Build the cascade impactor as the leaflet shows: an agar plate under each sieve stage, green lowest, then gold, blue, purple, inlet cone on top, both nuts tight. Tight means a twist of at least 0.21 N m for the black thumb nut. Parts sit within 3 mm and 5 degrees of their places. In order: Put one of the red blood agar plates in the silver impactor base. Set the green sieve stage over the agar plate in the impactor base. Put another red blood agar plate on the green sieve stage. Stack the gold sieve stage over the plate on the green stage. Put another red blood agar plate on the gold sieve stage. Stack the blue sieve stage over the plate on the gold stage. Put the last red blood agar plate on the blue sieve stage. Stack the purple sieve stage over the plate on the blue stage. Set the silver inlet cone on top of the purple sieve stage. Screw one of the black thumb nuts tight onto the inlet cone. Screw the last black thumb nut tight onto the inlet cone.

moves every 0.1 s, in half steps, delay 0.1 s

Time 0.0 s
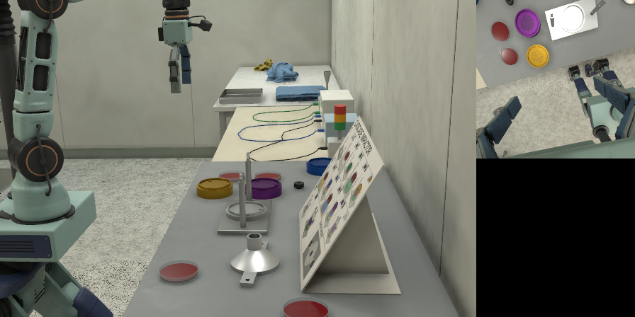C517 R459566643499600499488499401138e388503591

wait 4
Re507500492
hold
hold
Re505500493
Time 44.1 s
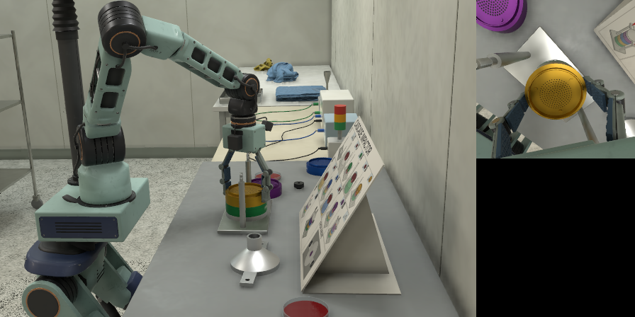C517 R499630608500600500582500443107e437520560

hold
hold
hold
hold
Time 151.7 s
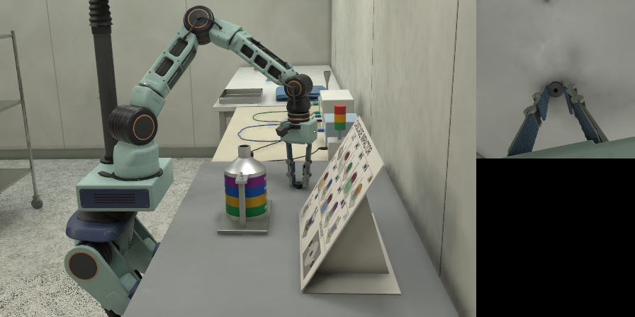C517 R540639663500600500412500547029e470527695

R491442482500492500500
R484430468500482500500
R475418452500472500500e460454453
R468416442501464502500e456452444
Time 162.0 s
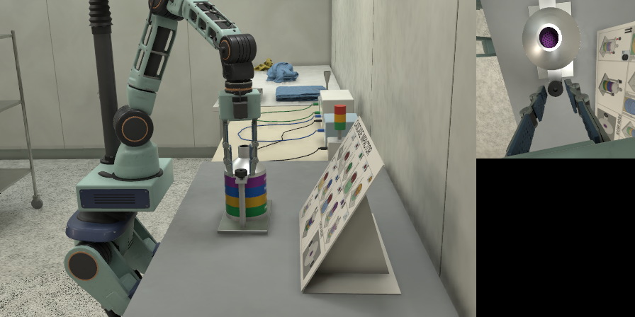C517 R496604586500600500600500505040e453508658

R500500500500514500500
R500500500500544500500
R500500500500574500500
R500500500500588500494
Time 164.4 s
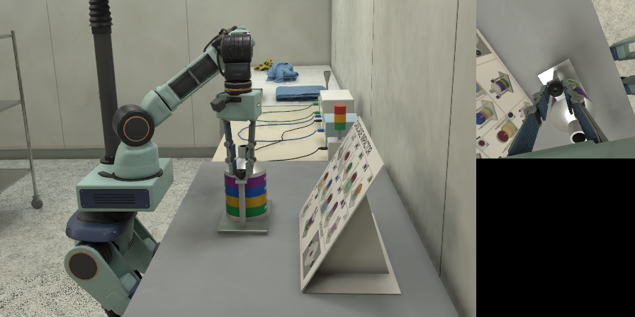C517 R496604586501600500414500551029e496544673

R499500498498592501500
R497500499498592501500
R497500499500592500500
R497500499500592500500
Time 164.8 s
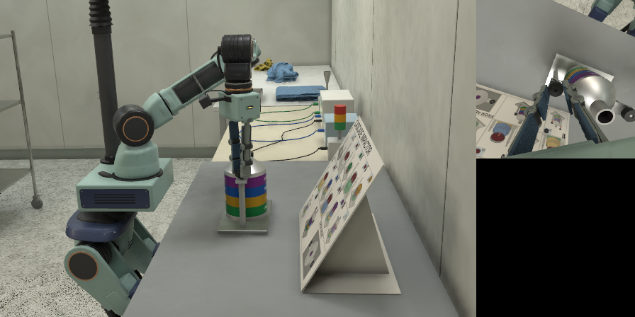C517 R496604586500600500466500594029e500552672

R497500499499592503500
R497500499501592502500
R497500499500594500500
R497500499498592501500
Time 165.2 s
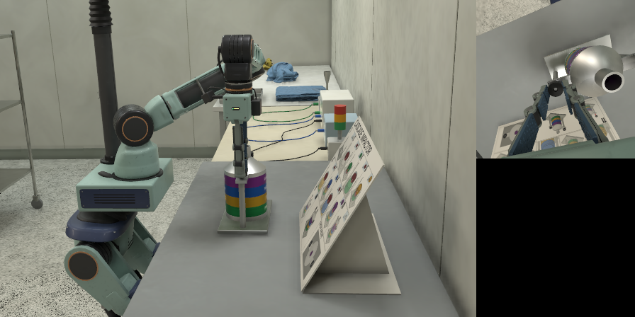C517 R496604586500600500527500596029e503557670

R497500499501592502500
R498500501501592502500
R498500501498594501500
R498500501498572501500
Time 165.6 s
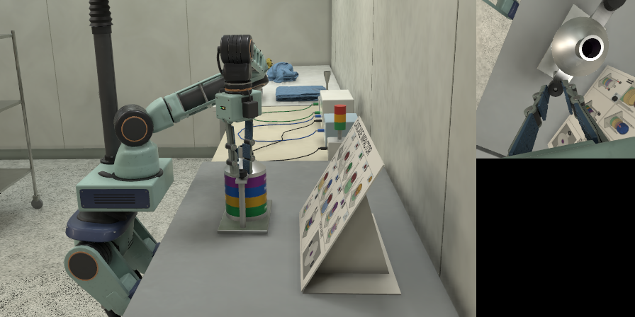C517 R496604586501600500587499549029e506564668

R498500501501534502500
hold
hold
R498502501498496501511
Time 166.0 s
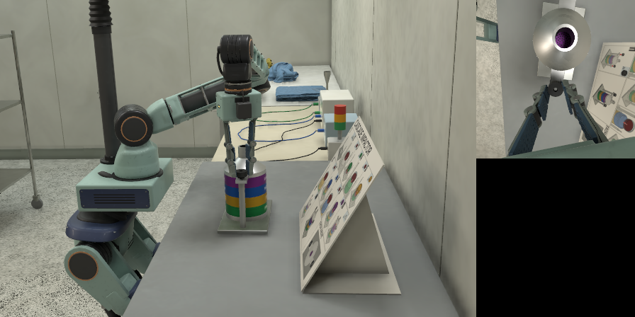C517 R496604586501600500596499527029e507565667

R498504501499486503500e495486507
R500502500501448502500e468426525
R500500500500410500500e433366537
R501498502500396500500e426374527
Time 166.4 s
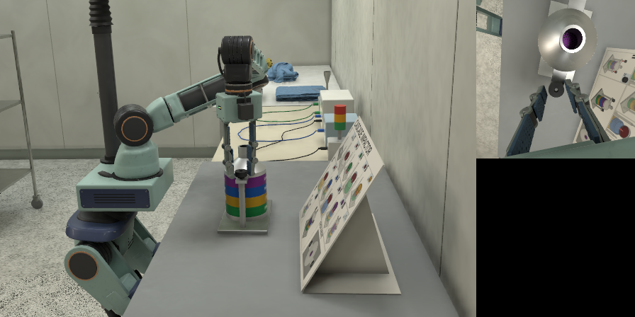C517 R496605586500600500590500544040e504558670

R503498501500392500500
R502498499500390500500
R500498500500388500500
R500498500500392500500e457450500
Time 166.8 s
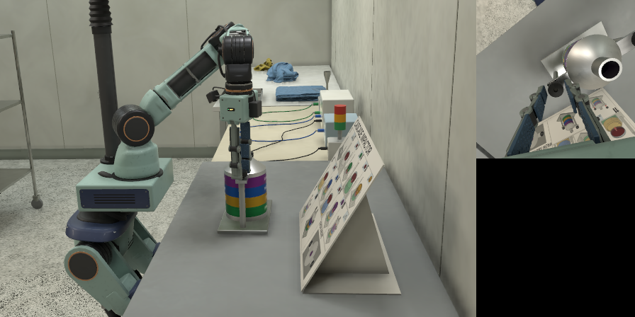C517 R496605586500600500520500598040e488534673

R501500502500392500500
R501500502500394500500
R500498500502392499500
R500498500502392499500e454460485
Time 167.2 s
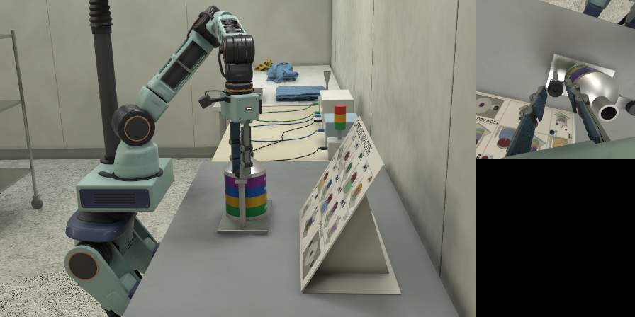C517 R496605586499600500442500581040e477523671

R500498500500394500500e462468488
R501500502500390500500
R500500500500392500500
R499500498502394499500
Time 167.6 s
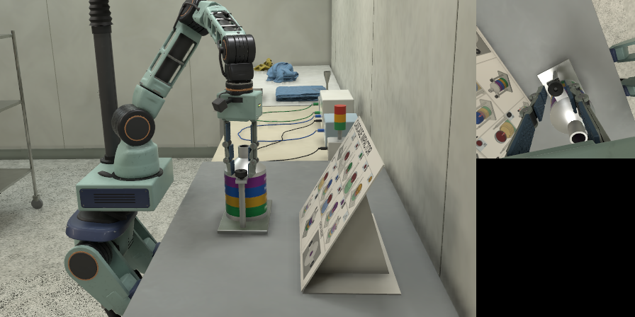C517 R496605586500600500401500514040e467515667

R500500500502392499500
R500498500500390500500
R500498500500392500500
R500500500500394500500e477490485
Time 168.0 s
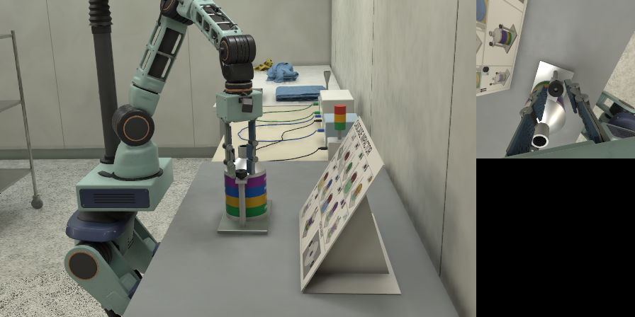C517 R496605586500600500423500436040e457509660

R500500500500394500500e494498496
R501500502500390500500e503502501
R500500500500392500500e503502501
R500500500501392502500e502500499
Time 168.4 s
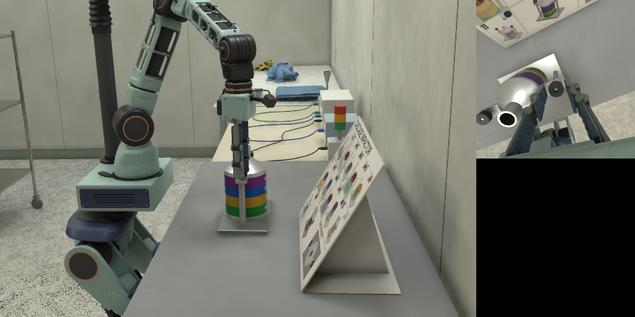C517 R496605586500600500484500401040e456509660

R500500500501390502500e501500497
R500500500502390499500e499500498
R500500500502390499500e501502502
R500500500500392500500e497500499
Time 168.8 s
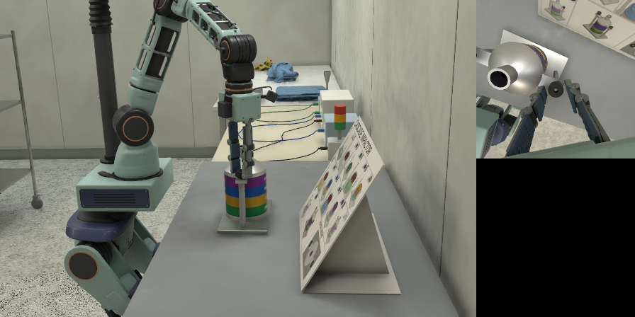C517 R496605586500600500569500428040e456509660

R500500500500400500500e497498499
R500500500500438500500
R500500500500478500500
hold
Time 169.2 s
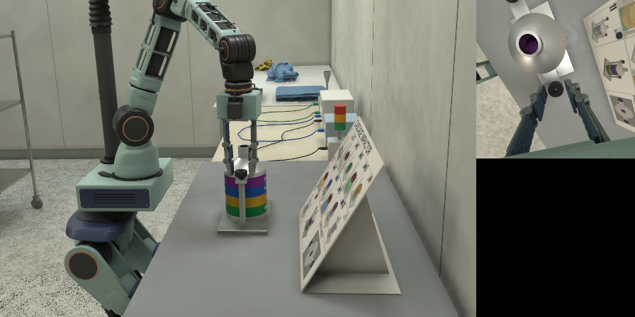C517 R496605586500600500597500477040e455509659

hold
R500500500500502500485
R500500500500504500500
R500500500500514500500
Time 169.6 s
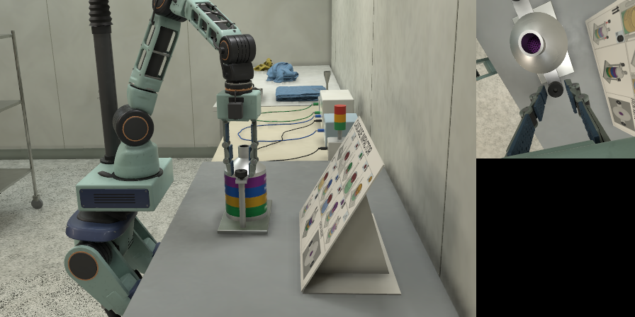C517 R496605586500600500597500477037e455509659

R500500500500544500500
R500500500498574501500
R500500500498588501500
R500500500500592500494
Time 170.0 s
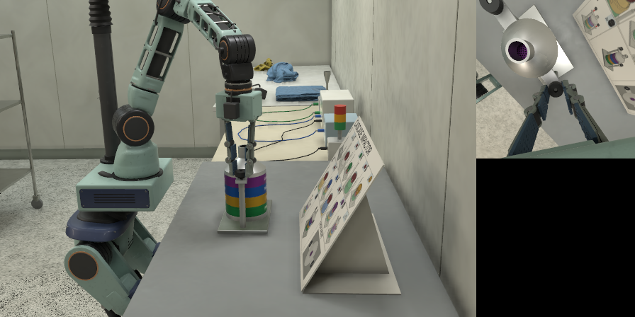C517 R496605586500600500581500442029e461512663

R500500500500592500500
R500500500498590501500
R500500500500590500500
R500500500500592500500
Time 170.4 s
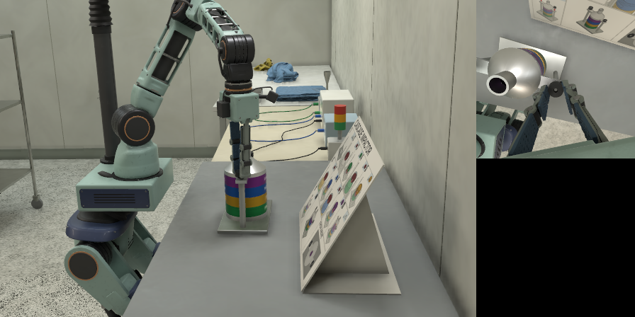C517 R496605586500600500526500403029e470517668

R500500500500592500500
R498500501499592503500
R498500501498590501500
R498500501500590500500
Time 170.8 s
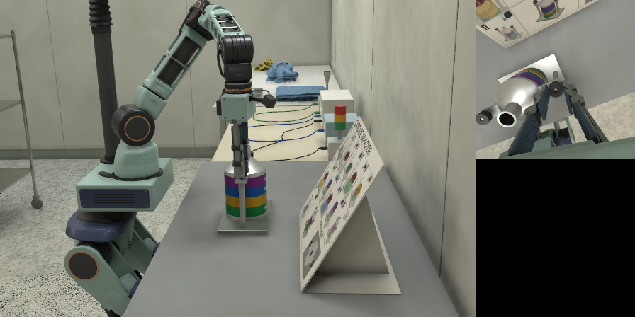C517 R496605586500600500457500410029e479525672

R498500501500590500500
R498500501501590502500
R498500501500592500500
R498500501500592500500
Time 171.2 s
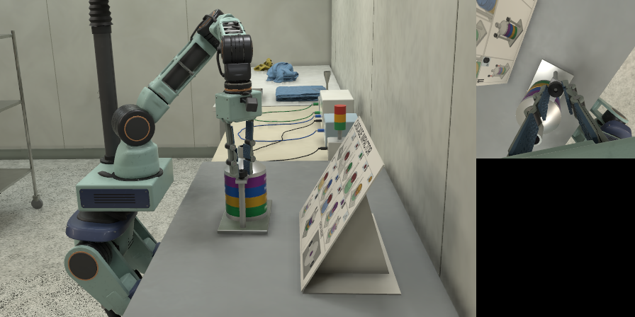C517 R496604586501600500414500449029e485531673

R501502502498590501500
R501502502498590501500
R501502502500590500500
R500502500500592500500
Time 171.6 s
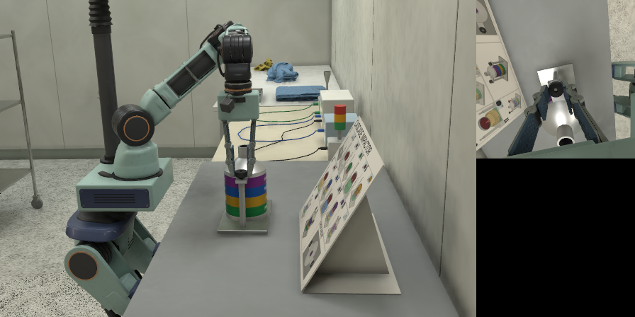C517 R496604586500600499403501524029e493541674

R500502500500592500500
R500502500500590500500
R500502500500590500500
R500502500498590501500
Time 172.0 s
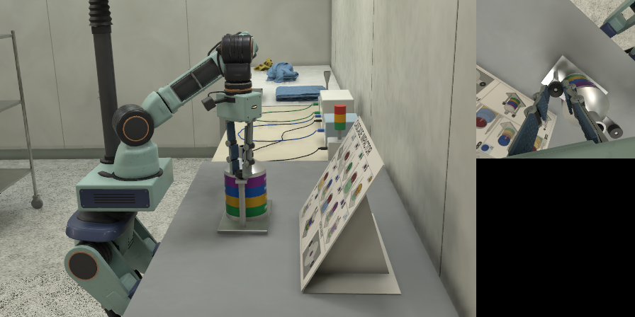C517 R496604586500600499441500580029e498548673

R500502500498592501500
R500502500500592500500
R500502500500590500500
R500502500498590501500
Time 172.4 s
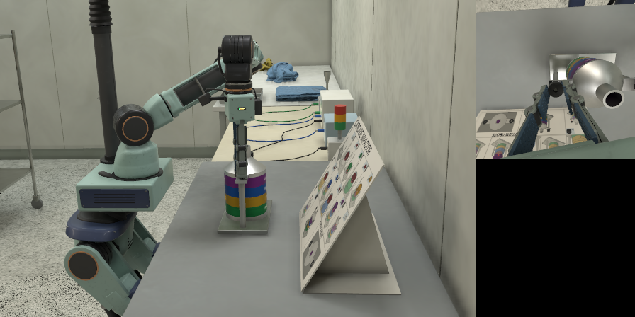C517 R496604586500600500505500600029e502555671

R500502500498590501500
R500502500498590501500
R499500498498592501500
R499500498498594501500
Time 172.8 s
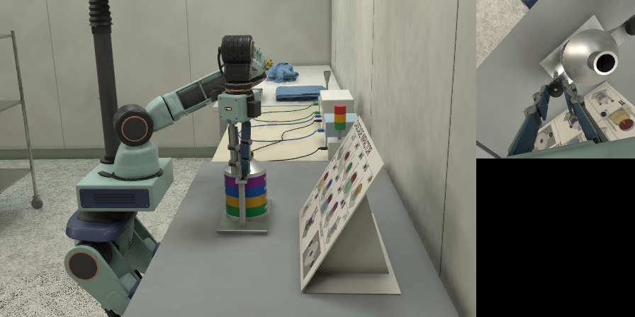C517 R496604586500600500567500574029e505561669

R499500498498590501500
R499500498498590501500
R499500498498570501500
R499500498501534502500
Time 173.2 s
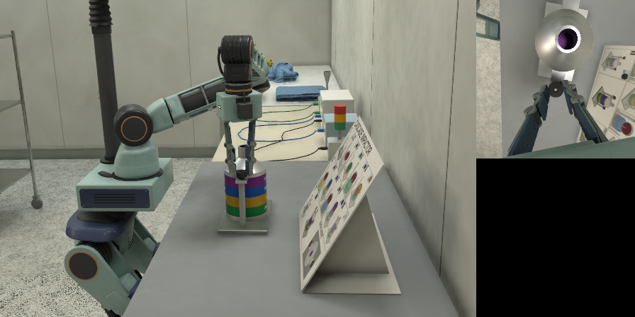C517 R496604586500600500599500516029e507566667

hold
hold
R499502498498496501511
R499502498498486501500e495488512
